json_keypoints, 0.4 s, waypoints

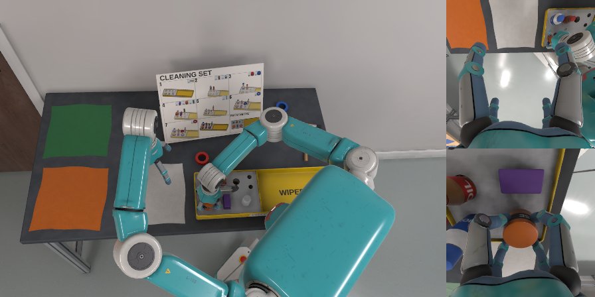R 379 30 864, 0 0 -100, -3 100 0, 45, tips 0 -30 123, 29 0 123, 0 29 122, -29 0 123. L 491 174 1222, 0 0 -100, 0 -100 0, 126, tips 0 73 123, 73 0 123, 0 -73 123, -73 0 123. Base. Camera 87 436 2167, 27 -41 -87, -75 -66 8
{"right": {"points": [379.3, 30.1, 984.5, 379.9, -2.7, 864.5, 378.2, 62.4, 864.4], "thumb": [0.0, -29.7, 122.7], "index": [29.3, 0.0, 122.9], "middle": [0.0, 28.9, 122.3], "ring": [-29.3, 0.0, 122.7]}, "left": {"points": [491.5, 174.5, 1341.6, 491.3, 101.4, 1221.7, 491.3, 247.5, 1221.6], "thumb": [0.0, 72.7, 123.1], "index": [72.8, 0.0, 123.1], "middle": [0.0, -72.8, 123.1], "ring": [-72.8, 0.0, 123.1]}, "base": [0.0, 0.0, 0.000]}

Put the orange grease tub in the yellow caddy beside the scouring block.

{"right": {"points": [379.3, 30.4, 972.5, 379.6, 4.8, 852.6, 378.3, 55.5, 852.4], "thumb": [0.0, -9.2, 114.0], "index": [0.3, 4.0, 108.9], "middle": [0.0, 1.1, 109.0], "ring": [-0.3, 4.0, 108.7]}, "left": {"points": [491.3, 174.5, 1341.7, 491.2, 101.4, 1221.7, 491.2, 247.5, 1221.7]}}
